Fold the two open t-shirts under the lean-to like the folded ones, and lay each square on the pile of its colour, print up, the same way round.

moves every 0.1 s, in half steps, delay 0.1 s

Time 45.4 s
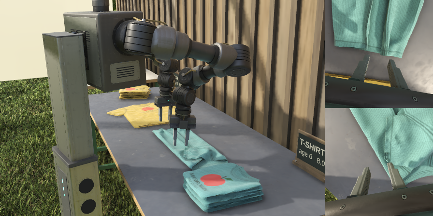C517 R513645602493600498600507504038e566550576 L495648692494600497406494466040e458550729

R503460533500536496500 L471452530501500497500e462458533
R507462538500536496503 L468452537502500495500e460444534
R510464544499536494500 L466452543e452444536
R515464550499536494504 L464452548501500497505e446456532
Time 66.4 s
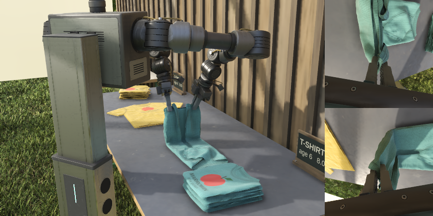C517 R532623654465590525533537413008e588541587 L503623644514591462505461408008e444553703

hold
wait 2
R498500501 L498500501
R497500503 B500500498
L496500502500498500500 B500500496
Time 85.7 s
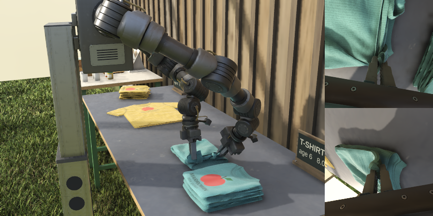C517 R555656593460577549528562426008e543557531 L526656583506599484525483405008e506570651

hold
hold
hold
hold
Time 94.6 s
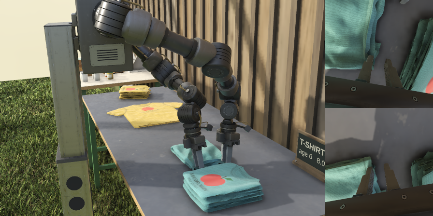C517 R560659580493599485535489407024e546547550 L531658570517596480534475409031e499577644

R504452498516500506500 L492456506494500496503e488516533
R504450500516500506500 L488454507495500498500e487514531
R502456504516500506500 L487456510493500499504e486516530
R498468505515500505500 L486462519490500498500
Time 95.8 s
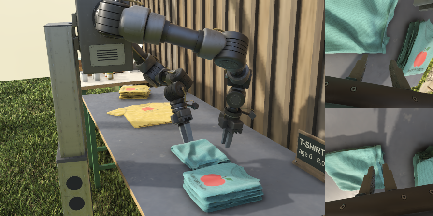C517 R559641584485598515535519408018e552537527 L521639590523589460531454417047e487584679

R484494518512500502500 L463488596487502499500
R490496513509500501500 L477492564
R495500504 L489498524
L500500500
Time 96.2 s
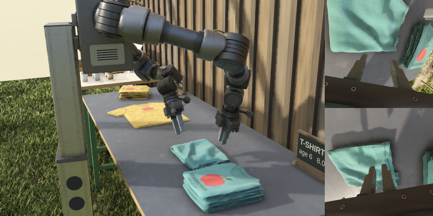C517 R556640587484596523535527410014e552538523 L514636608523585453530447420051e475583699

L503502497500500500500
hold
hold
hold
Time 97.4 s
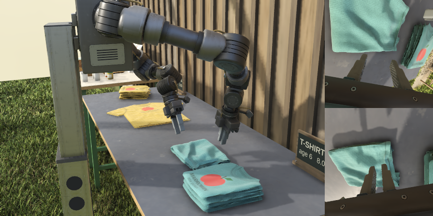C517 R556640587484596523535528410014e552537521 L514636608524585452530447421051e473582702

R502444432495502493500 L499508574490500498500
R497446432493500494503 L499510570490500498500e452476562
R495450432493500494500 L502512562488500498500
R494454431493502494503 L506514554489500500500
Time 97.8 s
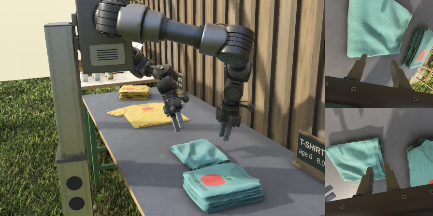C517 R556630575488597520535523409024e552530511 L514638621524581447529442424051e465579712

R492460430493502494500e492456440 L508516540489500500500
R490462430493500494503 L511516530491500499500
R487466429493500494500 L514522522492500497500
R487468429494500496500 L519526518492500497500
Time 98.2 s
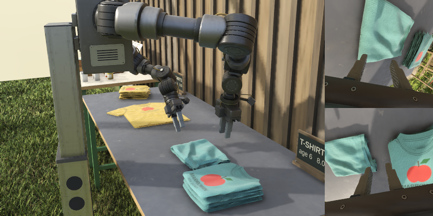C517 R554622561493599516535517408030e550521498 L515641630524577441529437428051e459576718

R486474430494500496500 L519534514495500498500
R483476429495500498504 L521538513495500498500
R479478431495500498500 L519540509495500498500
R478478427493500499500 L519538509495500498500
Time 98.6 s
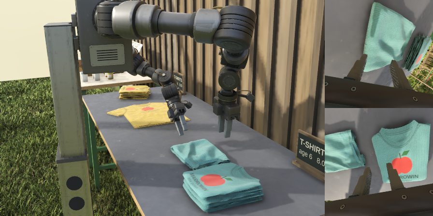C517 R551616547496599512535512407034e546516486 L519647634525574438528433431051e458578717

R473478427493500499500 L514532507495500498500
R471480427493500499503 L509528505495500498500
R469482426493500499500e463478444 L504522500
R464484426493500499500 L503516497
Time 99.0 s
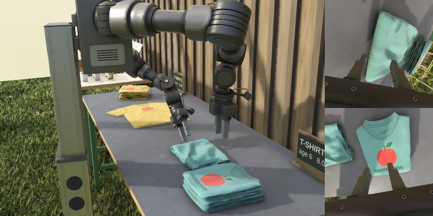C517 R546611532497600507535508407037e539513474 L523654635526571435527429434051e458580714

R464486426495500498500 L504512494
R461488423494500496503 L505512491
R458492422493500499500 L503508488
R461494428493500499500 L503506488
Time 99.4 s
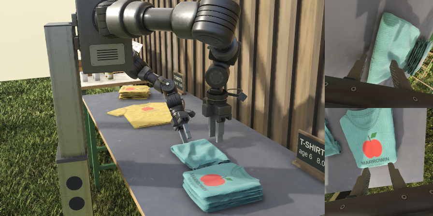C517 R538608516499600503535503407040e529510462 L523657634526571434527429435051e459581712

R474498454 L503502492
hold
R500500500 L500500500
hold
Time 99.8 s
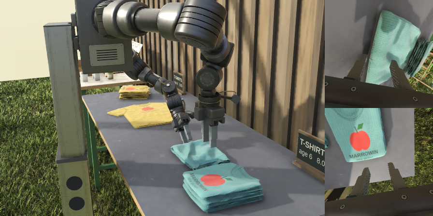C517 R532608506500600501535500406040e520510454 L524658632526571435527429434051e460582710

hold
hold
hold
L499498498
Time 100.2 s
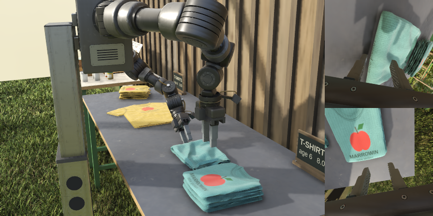C517 R533608507500600500535500406040e521510454 L524658632526571434527429434051e460582710

L499500498
hold
hold
hold
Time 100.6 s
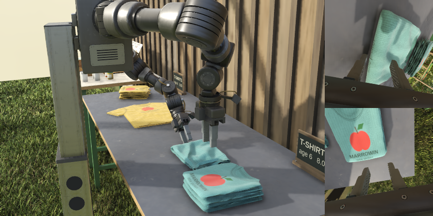C517 R533608507500600500535500406040e521510454 L524658632526571434527429434051e460582710

L502500495
L504502490
L507502486
L505502487500500500494
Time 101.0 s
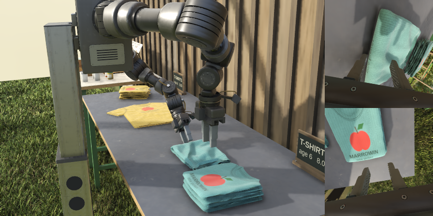C517 R533608507500600500535500406040e521510454 L524658630526571434527429435051e460583709

L504502490
L502504495500498500489
L501504497
L500506500500500500493
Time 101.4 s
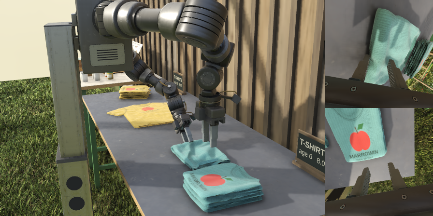C517 R533608506500600500535500406040e521510454 L525659629527571435527429435040e461584707

L498506501
L499504503500500500495
L498504501
L499504503
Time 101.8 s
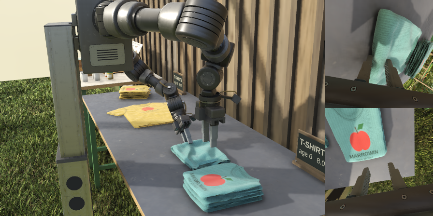C517 R533608507500600500535500406040e521510454 L525660629527571435527429435028e461584707

hold
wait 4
L502500499
L503500501
hold
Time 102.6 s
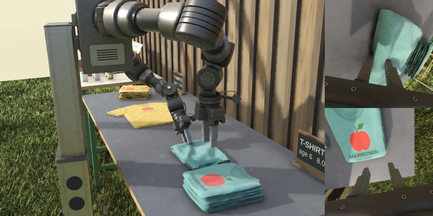C517 R533608507500600500535500406040e521510454 L525660629527571435527429435028e461584707

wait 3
L499502498500500500496
L500502496500500500490
L502504495500500500490
L503504497500500500490
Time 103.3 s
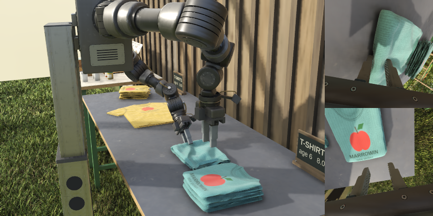C517 R533608507500600500535500406040e521510454 L525661629527571434527429435018e461584706

hold
L500502500500500500496
L498502501
L498502501
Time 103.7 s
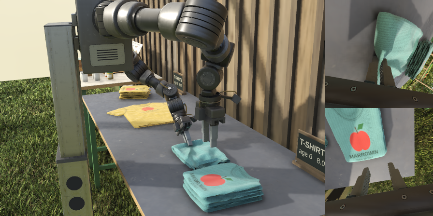C517 R533608507500600500535500406040e521510454 L526661628527571435527429435007e462585706

hold
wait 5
L500494500
L501490497
L502482495
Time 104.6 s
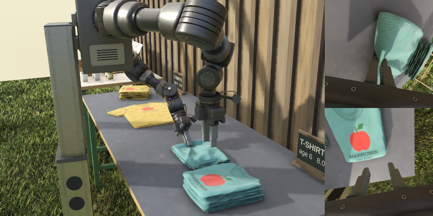C517 R533608507500600500535500406040e521510454 L525661628527571435527429435007e461584706

L503478492e508492508
L504468490504502500500
L505460487509502501500
L509448481512502502500
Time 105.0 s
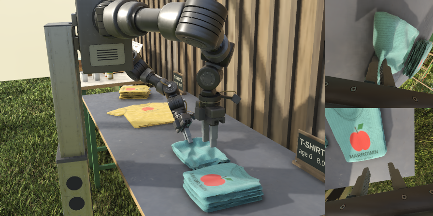C517 R533608507500600500535500406040e521510454 L526656627526572436527431433007e464582708

L510438478510502504500
L513428475510502504500
L512424473510502502500
L515424474512502502500
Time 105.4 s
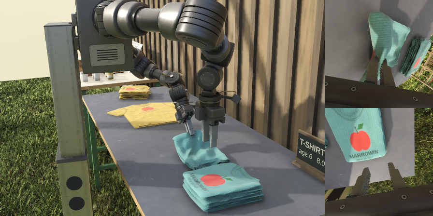C517 R533608507500600500535500406040e521510454 L528642622524577441527437428007e471579708

L516426476512502502500e565468490
L516428476513506501500
L516430476516510497500
L518430475517512495500
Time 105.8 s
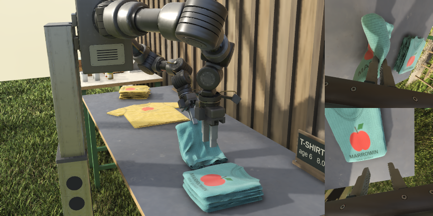C517 R533608507500600500535500406040e521510454 L531628617522582448526443422007e485572704

L518430477517514495500
L518430477518514497500e587436463
L519436479518512497500e588418467
L520440481517512495500e584408467
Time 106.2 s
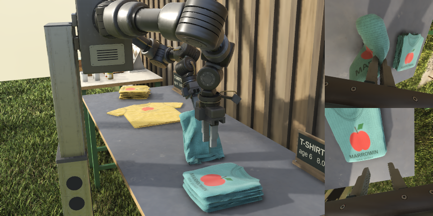C517 R533607507500600500535500406040e521510454 L535613612521587456516453413007e502559697

L519446483517514495500e575406466
L517454484517518495500e564412462
L518458486519522494500e557412461
L516464487520524496500e548416460
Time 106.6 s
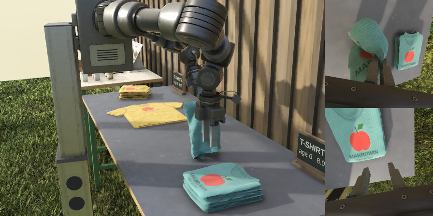C517 R533608507500600500535500406040e521510454 L539604609521591464506462408007e513545692

L517462489519526494500e541414459
L517466489519524494500e535418459
L518468490519524494500e530418459
L518472492519524494500e525420457
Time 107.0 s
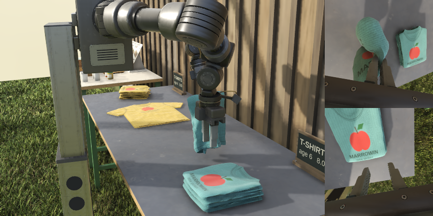C517 R533608506500600500535500406040e521510454 L542596606520594473488475404007e522528684

L518474492519526494500e520424459
L517480495519526494500e515428454
L517484495517522495500e511438459
L512490497512514497500e506462469
